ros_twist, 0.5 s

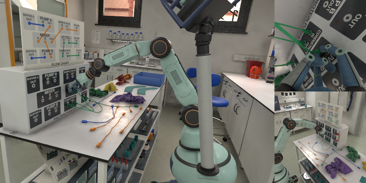R 674 34 153, 72 9 -68, 68 8 73, 19, tips 0 29 102, 11 0 142, -12 -6 140. Base. Camera 10 928 455, 27 -93 -25, -95 -29 8

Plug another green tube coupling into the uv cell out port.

twist: {linear: {x: 0.017, y: -0.005, z: -0.005}, angular: {x: -0.01, y: -0.14, z: 0.06}}
gripper: {position: 0.005}
thumb: {thumb_x: 0.000, thumb_y: 0.000, thumb_z: 0.000}
index: {index_x: 0.000, index_y: 0.000, index_z: 0.000}
middle: {middle_x: 0.000, middle_y: 0.000, middle_z: 0.000}
cmd_vel: {linear: {x: 0.000, y: 0.000}, angular: {z: 0.000}}
